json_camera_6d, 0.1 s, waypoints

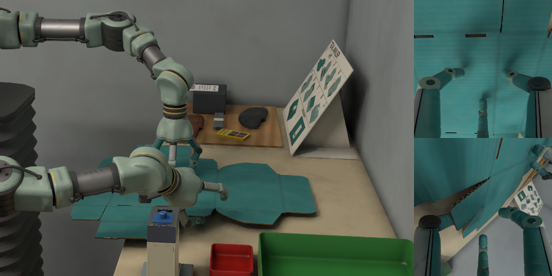R -1 142 1537, 50 33 80, 33 -93 17, 65, tips 0 -41 146, 35 21 147, -35 21 147. L -82 85 1761, -2 94 34, 90 -14 42, 76, tips 0 46 146, 40 -23 146, -39 -23 146. Base. Camera 707, 3 -94 -34
{"right": {"position": [-0.001, 0.142, 1.537], "rotation": [-0.797, -0.181, 0.576, 0.335, -0.927, 0.171], "gripper": 0.065, "thumb": [0.000, -0.041, 0.146], "index": [0.035, 0.021, 0.147], "middle": [-0.035, 0.021, 0.147]}, "left": {"position": [-0.082, 0.085, 1.761], "rotation": [-0.443, -0.310, 0.842, 0.897, -0.136, 0.421], "gripper": 0.076, "thumb": [0.000, 0.046, 0.146], "index": [0.040, -0.023, 0.146], "middle": [-0.039, -0.023, 0.146]}, "base": [0.000, 0.000, 0.000]}

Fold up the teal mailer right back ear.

{"right": {"position": [-0.002, 0.142, 1.537], "rotation": [-0.796, -0.178, 0.578, 0.334, -0.926, 0.174], "gripper": 0.066, "thumb": [0.000, -0.041, 0.147], "index": [0.035, 0.021, 0.147], "middle": [-0.035, 0.021, 0.147]}, "left": {"position": [-0.077, 0.104, 1.768], "rotation": [-0.432, -0.305, 0.849, 0.902, -0.154, 0.404], "gripper": 0.077, "thumb": [0.000, 0.046, 0.147], "index": [0.040, -0.023, 0.146], "middle": [-0.039, -0.023, 0.147]}, "base": [0.000, 0.000, 0.000]}
